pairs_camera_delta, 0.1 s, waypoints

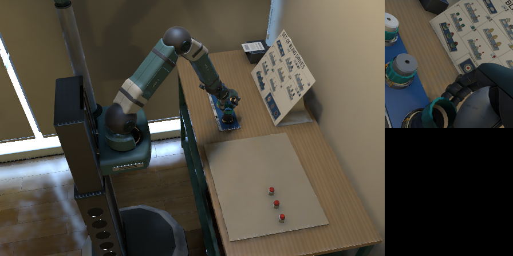R 171 -97 1940, 2 69 72, 77 -47 43, 44, tips 16 16 124, 24 75 125, 6 75 125. Base. Camera 1434, -1 -69 -72

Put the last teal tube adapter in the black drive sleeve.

position x=+0 y=+6 z=+5 rotation rx=+0.0 ry=+0.1 rz=+0.0 grip=-14 thumb thumb_x=+1 thumb_y=+14 thumb_z=-2 index index_x=-1 index_y=-7 index_z=-1 middle middle_x=+0 middle_y=-6 middle_z=-1 | base forward=+0 left=+0 turn_left=+0.0
